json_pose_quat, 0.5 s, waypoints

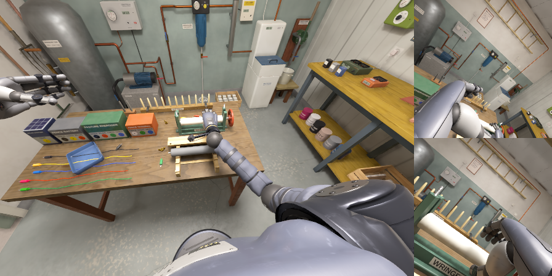R 663 -228 124, 64 -16 -75, 74 -16 66, 57, tips 15 10 124, 21 83 125, 4 83 126, -12 83 122, -28 86 109. L 541 205 483, 6 -98 -20, -100 -7 3, 96, tips 15 12 123, 21 -106 124, 4 -106 125, -13 -107 122, -28 -104 102. Base. Camera 122 -28 666, 60 -23 -77, -36 -93 0
{"right": {"position": [0.663, -0.228, 0.124], "rotation": [0.280, 0.733, 0.583, 0.211], "gripper": 0.057, "thumb": [0.015, 0.010, 0.124], "index": [0.021, 0.083, 0.125], "middle": [0.004, 0.083, 0.126], "ring": [-0.012, 0.083, 0.122], "little": [-0.028, 0.086, 0.109]}, "left": {"position": [0.541, 0.205, 0.483], "rotation": [0.441, 0.574, -0.520, 0.454], "gripper": 0.096, "thumb": [0.015, 0.012, 0.123], "index": [0.021, -0.106, 0.124], "middle": [0.004, -0.106, 0.125], "ring": [-0.013, -0.107, 0.122], "little": [-0.028, -0.104, 0.102]}, "base": [0.000, 0.000, 0.000]}

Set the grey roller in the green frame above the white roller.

{"right": {"position": [0.512, -0.119, 0.118], "rotation": [0.238, 0.753, 0.586, 0.184], "gripper": 0.060, "thumb": [0.015, 0.009, 0.124], "index": [0.021, 0.085, 0.125], "middle": [0.004, 0.084, 0.126], "ring": [-0.012, 0.085, 0.122], "little": [-0.028, 0.087, 0.109]}}
